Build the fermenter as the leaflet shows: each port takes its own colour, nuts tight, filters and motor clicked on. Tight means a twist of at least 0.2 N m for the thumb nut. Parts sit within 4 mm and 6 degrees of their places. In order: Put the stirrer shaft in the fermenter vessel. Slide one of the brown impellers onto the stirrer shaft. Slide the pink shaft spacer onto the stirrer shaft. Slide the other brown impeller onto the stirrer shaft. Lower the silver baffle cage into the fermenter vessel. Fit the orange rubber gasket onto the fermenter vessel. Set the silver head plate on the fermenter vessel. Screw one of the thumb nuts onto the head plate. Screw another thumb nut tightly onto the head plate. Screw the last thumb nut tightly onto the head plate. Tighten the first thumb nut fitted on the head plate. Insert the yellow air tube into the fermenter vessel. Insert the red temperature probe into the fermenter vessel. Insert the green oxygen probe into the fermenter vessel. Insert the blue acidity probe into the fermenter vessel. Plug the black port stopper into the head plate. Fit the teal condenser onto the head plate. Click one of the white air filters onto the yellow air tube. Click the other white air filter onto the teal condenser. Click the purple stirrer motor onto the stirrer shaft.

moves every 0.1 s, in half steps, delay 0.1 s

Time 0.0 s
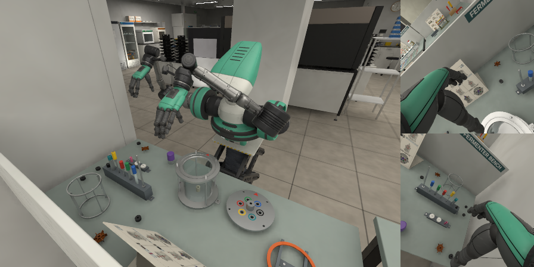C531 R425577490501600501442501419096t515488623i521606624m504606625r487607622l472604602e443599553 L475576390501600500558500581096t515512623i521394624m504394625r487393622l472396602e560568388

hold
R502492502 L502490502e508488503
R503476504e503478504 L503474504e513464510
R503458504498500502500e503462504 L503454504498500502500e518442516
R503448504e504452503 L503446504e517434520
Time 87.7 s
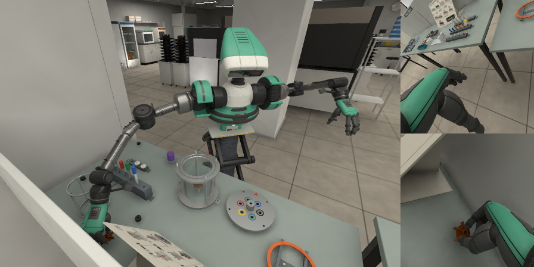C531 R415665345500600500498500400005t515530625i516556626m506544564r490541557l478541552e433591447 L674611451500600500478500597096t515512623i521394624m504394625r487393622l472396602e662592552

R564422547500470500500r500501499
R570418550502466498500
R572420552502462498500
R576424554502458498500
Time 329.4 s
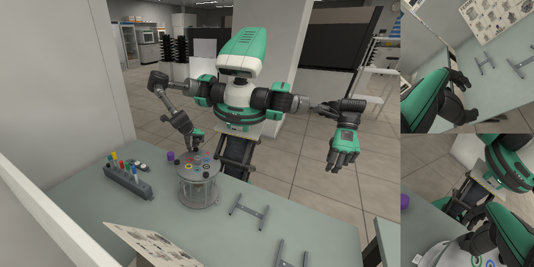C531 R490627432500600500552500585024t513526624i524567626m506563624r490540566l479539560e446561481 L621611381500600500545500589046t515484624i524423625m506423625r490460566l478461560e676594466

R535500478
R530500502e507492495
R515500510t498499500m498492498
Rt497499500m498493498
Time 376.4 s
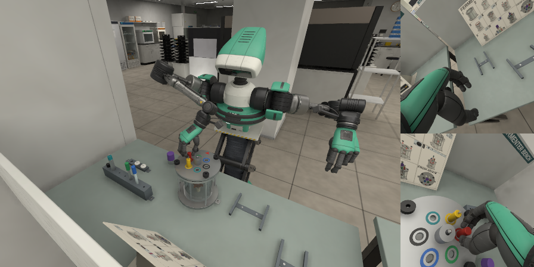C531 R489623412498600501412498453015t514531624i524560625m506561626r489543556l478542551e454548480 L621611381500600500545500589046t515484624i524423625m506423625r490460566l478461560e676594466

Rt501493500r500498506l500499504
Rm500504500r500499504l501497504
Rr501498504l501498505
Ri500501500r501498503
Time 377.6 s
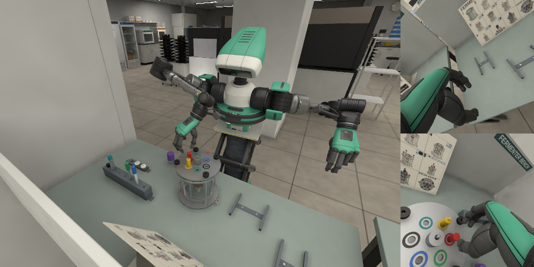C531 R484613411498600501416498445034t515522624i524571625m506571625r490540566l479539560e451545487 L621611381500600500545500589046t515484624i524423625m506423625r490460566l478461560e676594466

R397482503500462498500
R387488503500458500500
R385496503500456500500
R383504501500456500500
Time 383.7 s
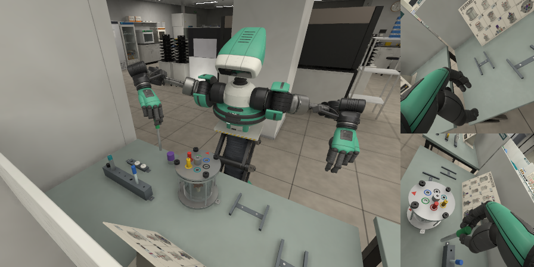C531 R458584420500600500559500419009t515534624i524557625m506558625r490543556l478542551e435561518 L621611381500600500545500589046t515484624i524423625m506423625r490460566l478461560e676594466

R616462493500452498500e517466446
R612476491500452498500e518474442
R605492488502454498500e520478438
R591504486500458498500
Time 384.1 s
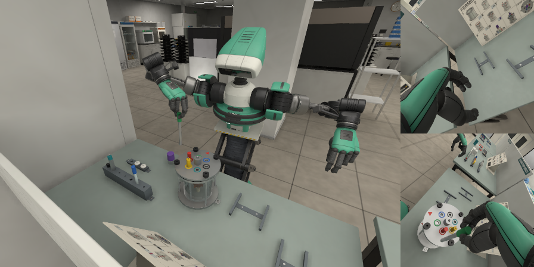C531 R482577419500600500583500444009t515534624i524557625m506558625r490543556l478542551e438555507 L621611381500600500545500589046t515484624i524423625m506423625r490460566l478461560e676594466

R574516488500464498500
R556524491500472500500
R537528495500480500500
R521528497500486498500
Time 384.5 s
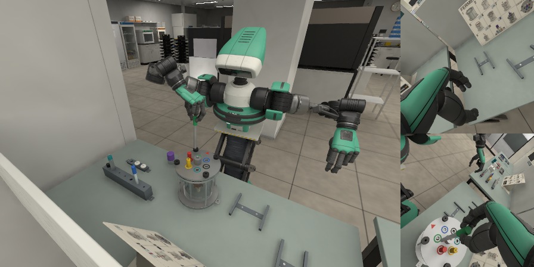C531 R497581416500600500594501466009t515534624i524557625m506558625r490543556l478542551e442553496 L621611381500600500545500589046t515484624i524423625m506423625r490460566l478461560e676594466

R508526497500492498500
R504522499
R502516500e499498504
R500510502
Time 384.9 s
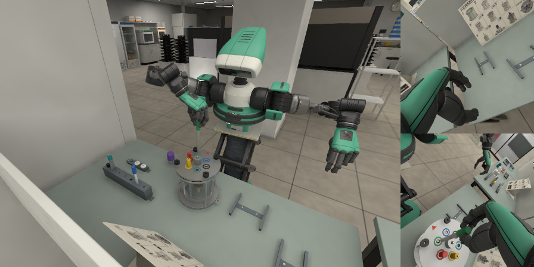C531 R499586416500600501596500471009t515534624i524557625m506558625r490543556l478542551e442556494 L621611381500600500545500589046t515484624i524423625m506423625r490460566l478461560e676594466

hold
hold
hold
R500512502
R499526504
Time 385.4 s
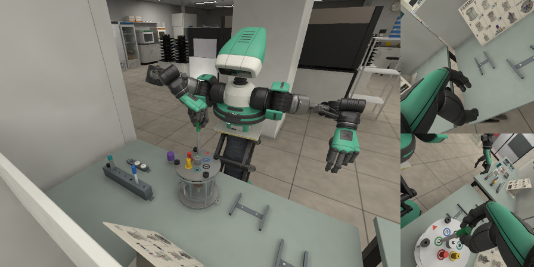C531 R499587416500600501596500471009t515534624i524557625m506558625r490543556l478542551e442555494 L621611381500600500545500589046t515484624i524423625m506423625r490460566l478461560e676594466

R499530504
R500524502
R500520502
R500518500
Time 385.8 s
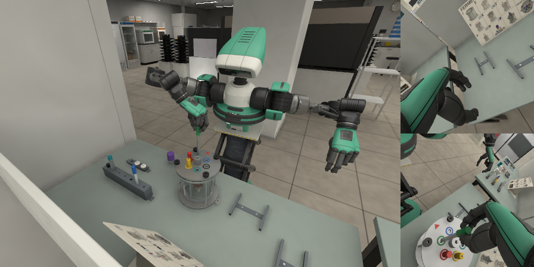C531 R499593417501600501596500471009t515534624i524557625m506558625r490543556l478542551e441558495 L621611381500600500545500589046t515484624i524423625m506423625r490460566l478461560e676594466

hold
hold
hold
R500520502498498500500
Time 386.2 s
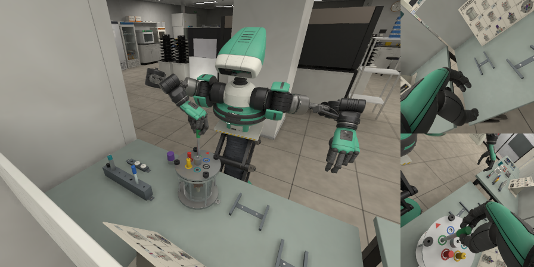C531 R499595416500600501596500471009t515534624i524557625m506558625r490543556l478542551e440559495 L621611381500600500545500589046t515484624i524423625m506423625r490460566l478461560e676594466

R499542504496498499500
R497558506496500499500e490516513
R497564506496500499500
R499568506496500499500
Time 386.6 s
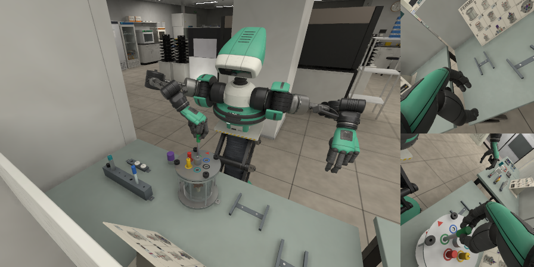C531 R499603417501600499596499471009t515534624i524557625m506558625r490543556l478542551e439561496 L621611381500600500545500589046t515484624i524423625m506423625r490460566l478461560e676594466

R499566504496500499500
R499556504
R500544502
R500536502e498508500
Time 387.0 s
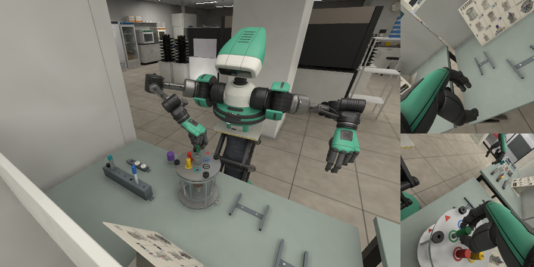C531 R499617418501600497596498471009t515534624i524557625m506558625r490543556l478542551e437567498 L621611381500600500545500589046t515484624i524423625m506423625r490460566l478461560e676594466

R500528500e497504504
R500516500e497502504
hold
R500500502500500500500
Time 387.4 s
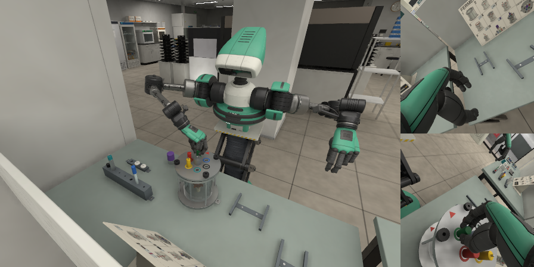C531 R498623418501600496596498471009t515534624i524557625m506558625r490543556l478542551e436568498 L621611381500600500545500589046t515484624i524423625m506423625r490460566l478461560e676594466

hold
Rt501514495i498492497m500492496
Rt500505499i499497499m500497499
Rt500499500i500501500m500501500
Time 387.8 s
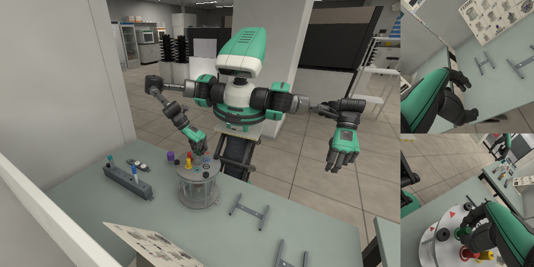C531 R498623418501600496596498471009t515534624i524557625m506558625r490543556l478542551e436568498 L621611381500600500545500589046t515484624i524423625m506423625r490460566l478461560e676594466

Rt500499500
Rt500499500i500502500m500502500
Rt500498500i500502500m500502500
Rt500495500i500507500m500507500r500499501l500499501
